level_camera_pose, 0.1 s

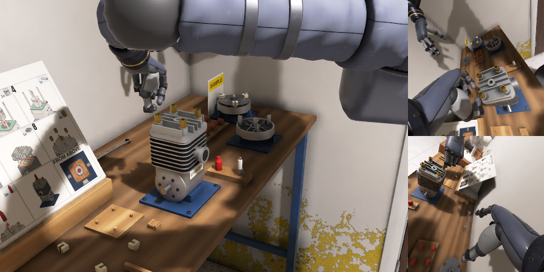R -114 288 1237, 0 100 0, -69 0 -73, 96, tips 15 -12 123, 24 104 125, 7 106 125, -10 40 66, -21 39 59. L -109 353 901, 0 100 0, -24 0 -97, 13, tips 17 -27 106, 18 -67 108, 6 -43 74, -10 -40 66, -21 -39 60. Base. Camera 1380, -1 42 91, 100 1 0
R472572559500600500431500427096t500500500i500500500m500500500r500500500l500500500 L473588475500600500476500403013t500500500i500500500m500500500r500500500l500500500 B500500500

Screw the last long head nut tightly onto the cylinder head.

Ri500502499 L473590475500600500476500403013t501501500l501501499
